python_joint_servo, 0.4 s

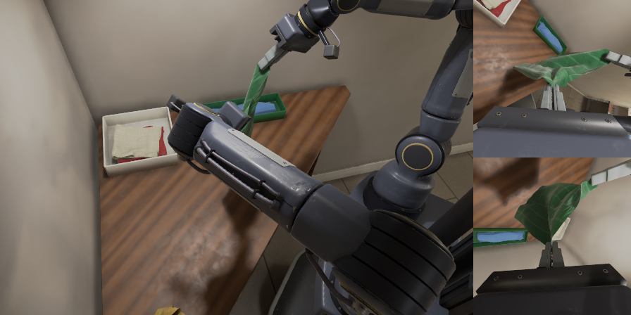R joints 13 6 45 91 -24 58 -121, 478 -94 412, 53 29 -80, 29 83 48, 2. L joints 9 14 20 90 20 69 -13, 454 86 356, 7 -71 -70, -31 -69 66, 2. Torso joints 460. Base. Camera 225 520 889, 28 -55 -78, -87 -50 4
right.servo_j([0.226, 0.109, 0.786, 1.594, -0.422, 1.017, -2.120])
right.gripper.move(0.002)
left.servo_j([0.152, 0.237, 0.350, 1.569, 0.358, 1.213, -0.221])
left.gripper.move(0.002)
torso.move(0.460)
base.move(0.000, 0.000, 0.000)

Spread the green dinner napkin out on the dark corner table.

right.servo_j([0.213, 0.048, 0.794, 1.655, -0.544, 0.947, -2.245])
right.gripper.move(0.003)
left.servo_j([0.178, 0.237, 0.378, 1.643, 0.425, 1.124, -0.383])
left.gripper.move(0.004)
